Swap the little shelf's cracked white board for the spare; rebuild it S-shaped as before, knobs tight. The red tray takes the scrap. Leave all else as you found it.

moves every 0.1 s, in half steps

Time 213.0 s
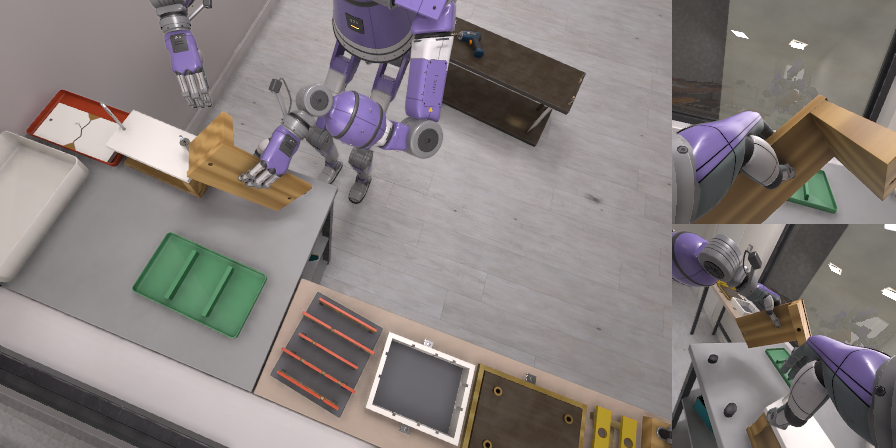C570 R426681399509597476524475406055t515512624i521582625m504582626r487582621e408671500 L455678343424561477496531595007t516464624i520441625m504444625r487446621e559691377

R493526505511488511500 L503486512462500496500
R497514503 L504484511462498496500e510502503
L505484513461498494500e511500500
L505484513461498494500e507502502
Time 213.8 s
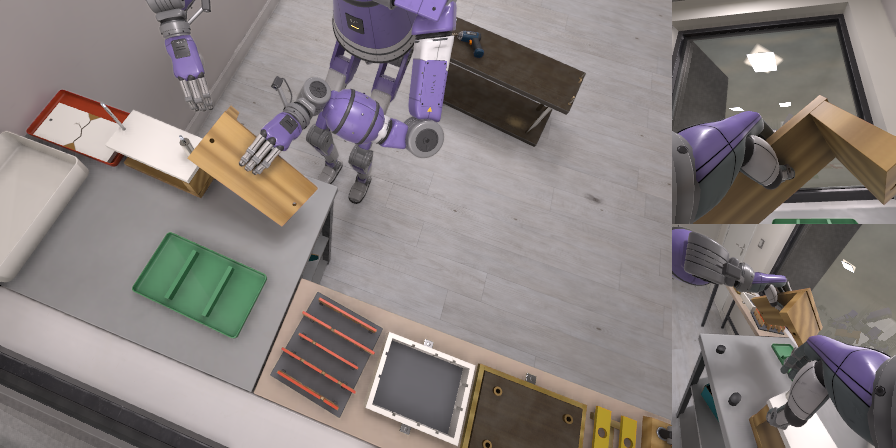C570 R425683400506598480528479406055t515512624i521582625m504582626r487582621e408670499 L457672348432546443497576564007t516464624i520442625m504443626r487446621e561692378

L504482516462486491500
L505480517464486490500t501456473i499528485r501507497
L505478517466484490500e483500500
L505476517468480491500e475500501
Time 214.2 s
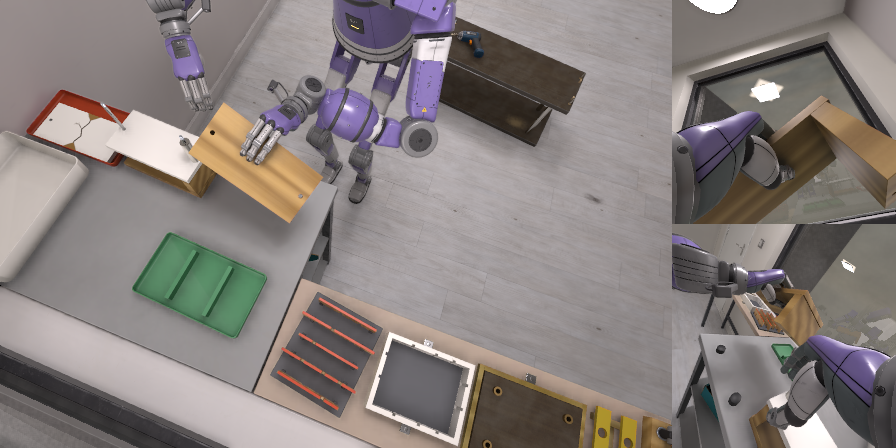C570 R425683400506598480528479406055t515512624i521582625m504582626r487582621e408670499 L459667350442533426497590542008t515465624i521442625m504443626r487445622e558693380

L503476518468478491500i498527486e471502503
L503478518471476492500e468504506
L503476518471474492500
L504476516473472491500
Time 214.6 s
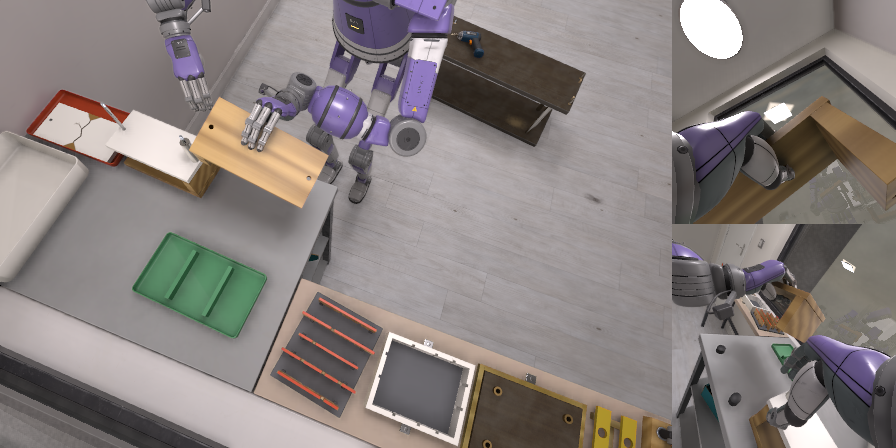C570 R425683400506598480528479406055t515512624i521582625m504582626r487582621e408670499 L460663353456520413496597525008t515465624i521442625m504443626r487445622e552694381

L504478516473472491500
L502478516473474491500
L502478516476476492500
L503482512480480493500m500513493r502509496
